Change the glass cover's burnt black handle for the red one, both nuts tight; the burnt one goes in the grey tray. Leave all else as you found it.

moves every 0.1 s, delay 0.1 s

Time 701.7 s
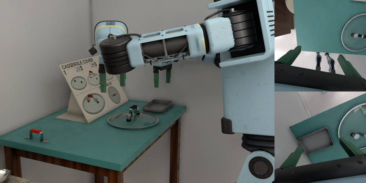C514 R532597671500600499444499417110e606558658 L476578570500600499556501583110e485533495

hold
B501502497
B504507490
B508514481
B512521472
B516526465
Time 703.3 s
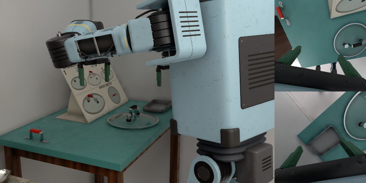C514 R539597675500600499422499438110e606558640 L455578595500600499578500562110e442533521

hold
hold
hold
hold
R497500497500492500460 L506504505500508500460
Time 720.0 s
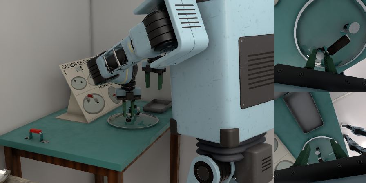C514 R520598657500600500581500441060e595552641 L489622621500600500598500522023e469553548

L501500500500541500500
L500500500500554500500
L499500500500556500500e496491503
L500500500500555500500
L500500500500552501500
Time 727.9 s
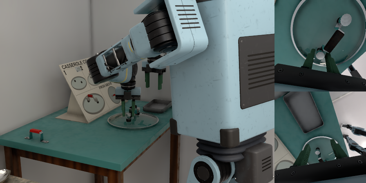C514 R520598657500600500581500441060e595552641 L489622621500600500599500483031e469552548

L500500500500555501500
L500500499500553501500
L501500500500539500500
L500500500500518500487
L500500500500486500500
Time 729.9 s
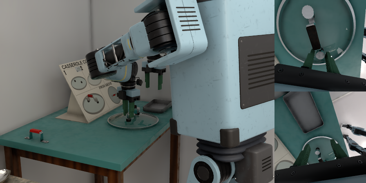C514 R519598657500600500581500441060e594552641 L489622621500600500558500419031e467549549

L500501500500487500500
L500500500500459499500
L500500500500447499500e501504498
L500500500500445499500
L500500500500445500492
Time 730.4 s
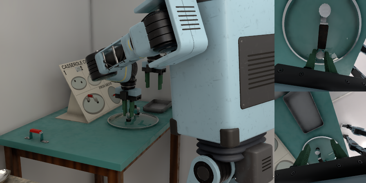C514 R520598657500600500581500441060e595552641 L489622621500600500591500458023e467550548

L500500500500447499500
L500500500500461499500
L500500500500481499510
L500500500500513500508e499495502
L500500500500541500500
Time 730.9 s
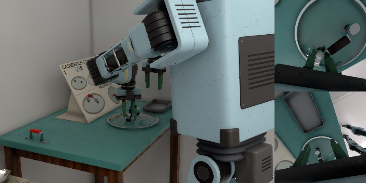C514 R520598657500600500581500441060e595552641 L489622621500600500598500520032e469554547

L500500500500554500500
L501501500500555500500
L500499501500555501500
L500499500500553501500e497491503
L500501500500539500500
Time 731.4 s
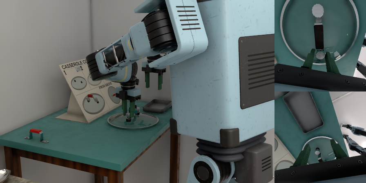C514 R519598657500600500581500441060e594552640 L489622621500600500571500430031e468550549

L500500500500519500487
L500500500500486500500
L500500500500459500500
L500500500500447499500
L500500500500444499500e501505498
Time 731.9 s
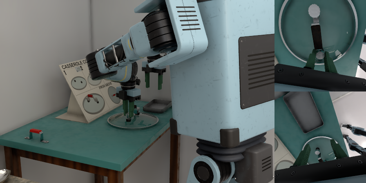C514 R520598657500600500581500441060e594552641 L489622621500600500580500440023e468550549

L500500500500444499492
L500500499499447499500
L500500499499462499500
L500500500500482499510
L501500500500513500508
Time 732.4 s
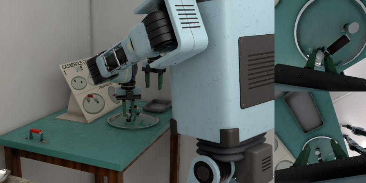C514 R520598657500600500581500441060e594552641 L489622621500600500598500521023e469553548

L500500500500541500500
L500500500500554500500e496491503
L500500500500555500500
L500500500500555500500
L500500500500553501500
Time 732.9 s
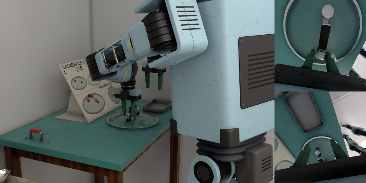C514 R519598657500600500581500441060e594552641 L489622621500600500584500445031e468550549

L500500500501538500500
L500500500500522500500
L500500500500510500500
hold
hold
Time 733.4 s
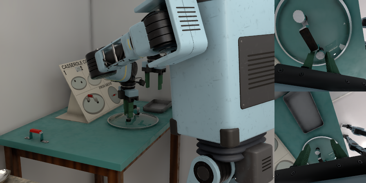C514 R519598657500600500581500441060e594552641 L489622621500600500546500411031e467549549

hold
hold
hold
L500501500
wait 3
L500500500500477500487e500499500
L500500500500454500500
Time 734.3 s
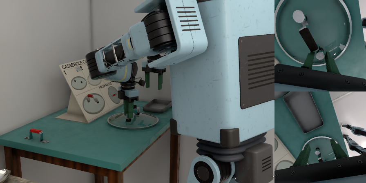C514 R520598657500600500581500441060e594552641 L489622621500600500547500412031e467549549

L500500500499445500500
L500500500499445499500
L500500500500445499492e501505498
L500500499500447499500
L500500499500461499500
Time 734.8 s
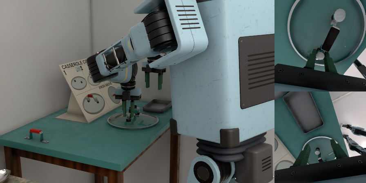C514 R519598657500600500581500441060e594552641 L489622621500600500599500487023e468552548

L500500499500481499510
L501500500500513500508
L501500500500541500500
L500499500500554500500
L499500500500556500500e496491502
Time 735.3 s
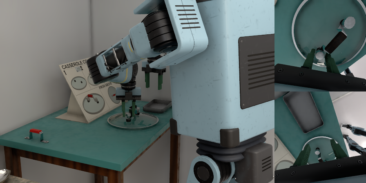C514 R519598657500600500581500441060e594552641 L489622621500600500600500494031e469552548

L500500500500555500500
L500500500500552500500
L500500500501539500500
L500500500501519501487
L500500500500486500500
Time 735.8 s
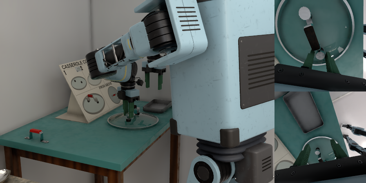C514 R520598657500600500581500441060e594552641 L489622621501600500554500416031e467549549

L500499500499459499500e502502500
L500499500499447499500
L500500500500444500500
L501500500500444500492
L501500500500447499500e502505499
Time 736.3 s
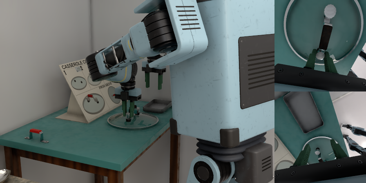C514 R520598657500600500581500441060e594552641 L489622621500600500595500467023e468551548

L501500500500462499500
L501500500500482499510
L501500500500513499508
L500500500500541500500
L499500500500553501500
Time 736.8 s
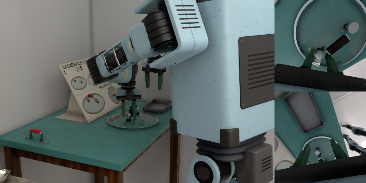C514 R520598657500600500581500441060e595552641 L489622621500600500599500513032e469552548

L499500500500555501500
L500499500500555500500e497491503
L500500500500553500500
L500500500500539500500
L500500500500518500487
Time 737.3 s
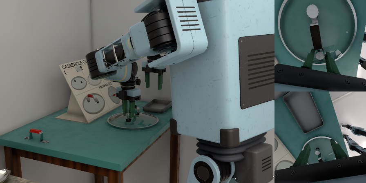C514 R520598657500600500581500441060e594552641 L489622621500600500564500423031e467549549

L500500500500487500500
L500500500500459500500
L500500500500446500500e501504499
L500500500500444499500
L500500500500445499492
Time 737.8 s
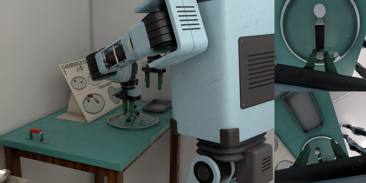C514 R519598657500600500581500441060e594552641 L489622621500600500586500449023e468550549

L500500500500448500500
L501500500500461499500
L501500500500481499510
L501500500500514500508e498495502
L501500500500541500500
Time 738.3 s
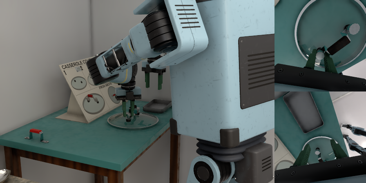C514 R519598657500600500581500441060e594552641 L489622621500600500597500523024e469553548

L499500500500553500500
L499500500500555500500
L500500500500555501500
L500500500500553501500e498492502
L501500500500539500500
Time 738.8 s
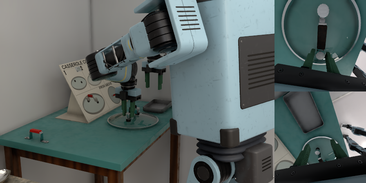C514 R519598657500600500581500441060e594552641 L489622621500600500578500437031e468550549

L500499500500518500487
L500501499500487500500
L499500500500459500500
L500500500500446499500e501505498
L500500500500444499492
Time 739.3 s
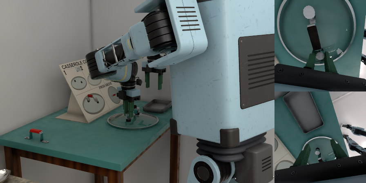C514 R520598657500600500581500441060e595552641 L489622621500600500573500432023e467550549

L500500500500445499500
L500500499499448499500
L501500499499461499500
L501500500500477499500
L501500500500490499500
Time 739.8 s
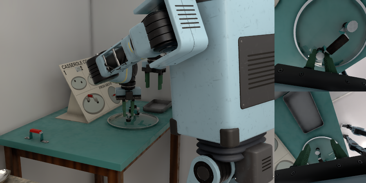C514 R519598657500600500581500441060e594552641 L489622621500600500598500519023e469553548

hold
hold
L501500500500524500510e497494501
L501500500500547500508
L501500500500555500500
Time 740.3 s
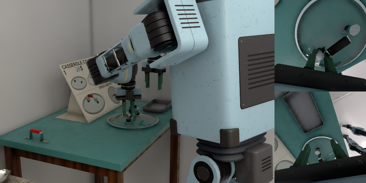C514 R519598657500600500581500441060e594552641 L489622621500600500599500514024e469552548

L499499500500555500500
L499500500500555500500e497491502
L499501500500553500500
L500500500500538500500
L501500500500518500487
